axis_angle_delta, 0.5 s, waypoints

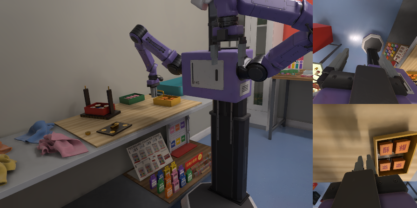R 2 -548 102, 1 0 -100, -99 -17 -1, 13. L 350 240 409, 0 0 -100, 0 -100 0, 94. Base. Camera 1107 660 510, -65 -70 -28, -72 69 -8

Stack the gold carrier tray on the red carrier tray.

right position: -4.5 3.4 -0.3; rotation: -0.10 0.39 -0.92 1.3
left position: 0.0 0.0 0.0; rotation: -0.16 -0.98 0.08 0.1
base: 0.1 0.0 0.0
